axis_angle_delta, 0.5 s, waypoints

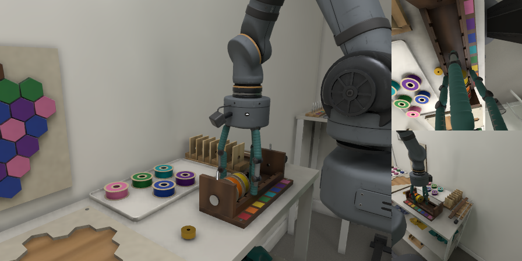R 344 68 43, 0 0 -100, -86 -50 0, 76. Base. Camera 53 609 308, 61 -76 -23, -78 -63 0

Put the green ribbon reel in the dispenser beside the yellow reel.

position: 0.7 0.1 6.3; rotation: -0.46 -0.29 0.84 5.8
